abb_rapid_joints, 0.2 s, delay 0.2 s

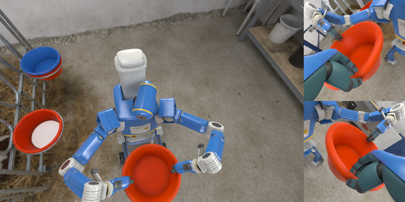R joints 84 63 -27 93 124 -102 -22, 454 -152 725, 0 0 -100, 1 100 0, 14, tips 16 36 123, 22 65 125, 5 66 124. L joints 91 70 -39 93 131 -96 -27, 454 155 726, 0 0 -100, 0 100 0, 14, tips 15 -36 124, 20 -65 125, 4 -66 125. Torso joints 22. Base. Camera 466 -49 1640, -43 15 -89, 23 97 5
T_ROB_R: MoveAbsJ [84.3,62.8,-26.9,93.4,124.1,-101.9,-22.0], vmax, fine, tool0;
T_ROB_R: g_MoveTo 14.1;
T_ROB_R: Set_thumb [16.1,36.1,123.3];
T_ROB_R: Set_index [21.9,64.9,124.9];
T_ROB_R: Set_middle [4.7,65.5,124.1];
T_ROB_L: MoveAbsJ [90.7,69.7,-39.4,93.4,131.0,-96.0,-27.4], vmax, fine, tool0;
T_ROB_L: g_MoveTo 14.1;
T_ROB_L: Set_thumb [14.7,-36.5,123.6];
T_ROB_L: Set_index [20.1,-65.2,124.5];
T_ROB_L: Set_middle [4.3,-65.9,124.7];
Set_torso [22.2];
Set_base [0.0,0.0,0.0];

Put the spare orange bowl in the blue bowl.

T_ROB_R: MoveAbsJ [84.5,62.8,-26.9,93.4,124.1,-102.0,-21.9], vmax, fine, tool0;
T_ROB_R: g_MoveTo 0.0;
T_ROB_R: Set_thumb [18.6,60.9,112.0];
T_ROB_R: Set_index [20.6,47.4,118.8];
T_ROB_R: Set_middle [4.8,58.0,121.4];
T_ROB_L: MoveAbsJ [90.8,69.8,-39.4,93.4,131.0,-96.1,-27.3], vmax, fine, tool0;
T_ROB_L: g_MoveTo 0.0;
T_ROB_L: Set_thumb [16.9,-62.4,111.7];
T_ROB_L: Set_index [19.9,-49.0,118.9];
T_ROB_L: Set_middle [4.1,-56.4,121.1];
Set_base [-71.8,-93.5,-14.3];
